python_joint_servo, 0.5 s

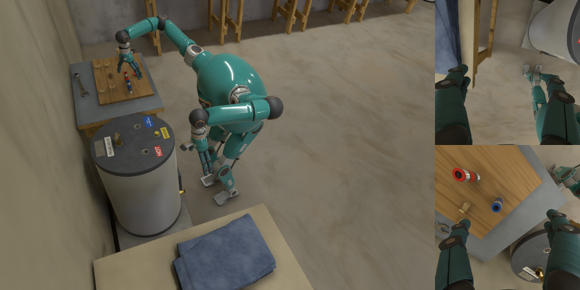R joints 128 111 -94 109 106 -91 -103, 425 -445 953, 1 0 -100, -60 80 -1, 126, tips 0 -74 146, 12 74 147, -12 73 147. L joints 28 126 6 99 -55 90 -71, 424 428 1029, 0 0 -100, 0 -100 0, 126, tips 0 75 145, 12 -74 147, -12 -74 147. Torso joints 379. Base. Camera 819 1160 2001, -38 -57 -73, -85 52 3
right.servo_j([2.226, 1.933, -1.634, 1.899, 1.847, -1.594, -1.795])
right.gripper.move(0.126)
right.move_thumb(0.000, -0.074, 0.146)
right.move_index(0.012, 0.074, 0.147)
right.move_middle(-0.012, 0.073, 0.147)
left.servo_j([0.496, 2.206, 0.096, 1.727, -0.961, 1.569, -1.247])
left.gripper.move(0.126)
left.move_thumb(0.000, 0.075, 0.145)
left.move_index(0.012, -0.074, 0.147)
left.move_middle(-0.012, -0.074, 0.147)
torso.move(0.379)
base.move(0.000, 0.000, 0.000)

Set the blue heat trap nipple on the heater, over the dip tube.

right.servo_j([2.197, 1.927, -1.637, 1.805, 1.838, -1.587, -1.889])
right.gripper.move(0.092)
right.move_thumb(0.000, -0.057, 0.146)
right.move_index(0.012, 0.051, 0.147)
right.move_middle(-0.012, 0.050, 0.147)
